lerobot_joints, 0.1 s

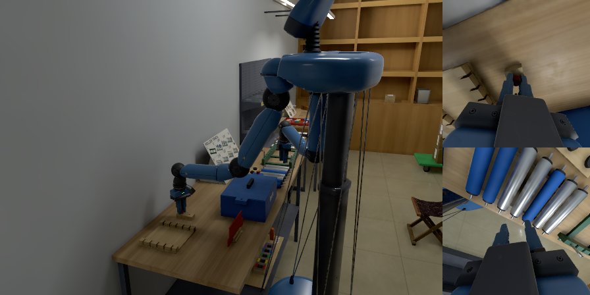R joints 28 -8 121 0 -113 -87, 343 -357 993, 1 -1 -100, 85 -52 1, 36. L joints 20 21 68 0 -88 -31, 528 378 891, 0 0 -100, -19 -98 0, 16. Torso joints 824. Base. Camera -607 1412 1700, 61 -74 -30, -77 -63 -2
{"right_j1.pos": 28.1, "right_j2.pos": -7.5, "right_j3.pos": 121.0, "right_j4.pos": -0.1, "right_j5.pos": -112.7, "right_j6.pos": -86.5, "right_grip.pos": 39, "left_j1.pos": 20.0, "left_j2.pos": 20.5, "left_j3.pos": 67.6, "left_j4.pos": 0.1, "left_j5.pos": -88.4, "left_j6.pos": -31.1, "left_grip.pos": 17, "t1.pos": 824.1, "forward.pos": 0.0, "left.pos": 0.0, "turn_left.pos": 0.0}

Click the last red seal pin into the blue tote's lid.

{"right_j1.pos": 28.1, "right_j2.pos": -7.5, "right_j3.pos": 121.0, "right_j4.pos": -0.1, "right_j5.pos": -112.7, "right_j6.pos": -86.5, "right_grip.pos": 39, "left_j1.pos": 20.0, "left_j2.pos": 20.5, "left_j3.pos": 67.9, "left_j4.pos": 0.1, "left_j5.pos": -88.6, "left_j6.pos": -31.1, "left_grip.pos": 0, "t1.pos": 824.1, "forward.pos": 0.0, "left.pos": -0.1, "turn_left.pos": 0.0}
